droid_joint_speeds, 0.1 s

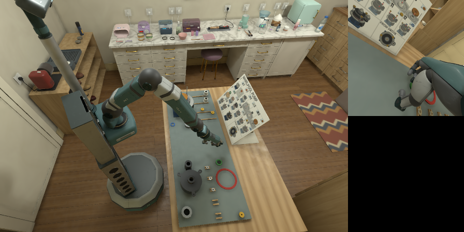R joints 44 39 107 -3 0, 492 -394 959, 0 1 -100, 72 -70 -1, 30, tips 16 16 107, 16 78 107, 6 43 74. Torso joints 720. Base. Camera 6 -718 1921, 34 53 -78, 84 -54 0

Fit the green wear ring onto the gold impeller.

[0.26, 0.47, -0.60, 0.13, -0.06, 0.69, 0.000, 0.000, 0.000, 0.000, 0.000, 0.000, 0.000, 0.000, 0.000, 0.000, 0.000, 0.000, 0.00]
